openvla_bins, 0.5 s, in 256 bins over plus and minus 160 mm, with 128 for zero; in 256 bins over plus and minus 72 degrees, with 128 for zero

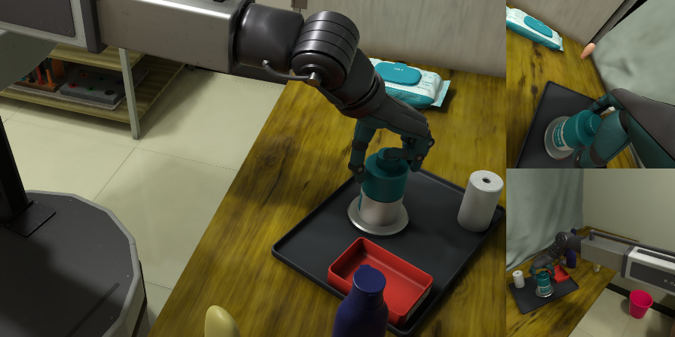R 188 -2 848, 4 83 55, 93 -23 28, 67, tips 15 7 122, 24 88 123, 7 89 123, -9 31 76, -18 32 68. Base. Camera 651, 0 -76 -65

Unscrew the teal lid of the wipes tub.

128 128 128 127 205 194 183 128 128 128 128 128 128 128 128 128 128 128 129 128 128 130 128 128 128
